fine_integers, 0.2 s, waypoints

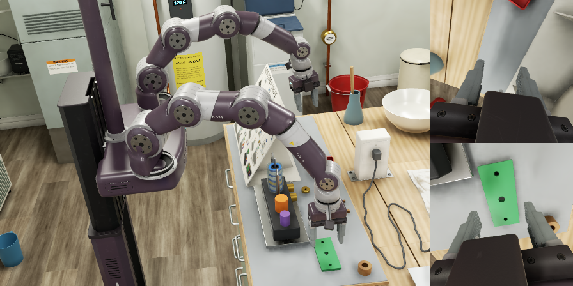R 522 -338 78, 1 1 -100, 100 0 1, 68. L 590 216 203, 12 0 -99, -98 -17 -12, 51. Base. Camera 221 -1419 1131, 1 84 -54, 99 -7 -9
52152,-33800,7787,22253,22155,154,6794,58992,21565,20265,-23373,19746,-1359,5093,0,0,0

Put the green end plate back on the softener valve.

52167,-33746,5566,22262,22161,72,6794,59003,21591,20251,-23425,19673,-1306,5013,48,57,7
